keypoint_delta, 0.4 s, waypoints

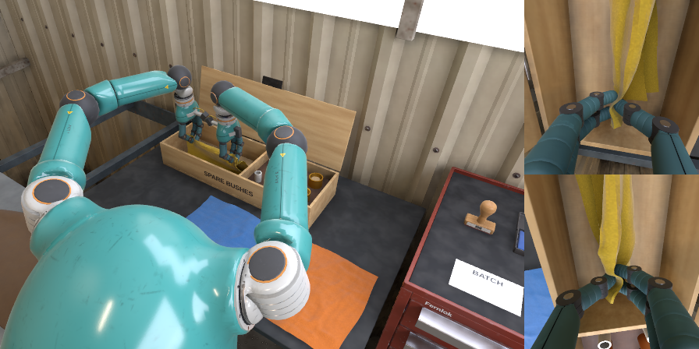R -81 707 977, 6 99 8, 54 -10 84, 0, tips 0 -3 145, 12 10 148, -12 10 148. L -220 711 1097, 7 99 12, -54 14 -83, 0, tips 0 11 144, 12 -1 146, -12 -3 144. Base. Camera 789, 1 62 78, 100 -2 0

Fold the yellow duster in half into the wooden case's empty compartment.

R500491499498500498498500498t500513493i500493498m500492497 L498491497498500498498501498t500491497i500511495m500505498 B500500500
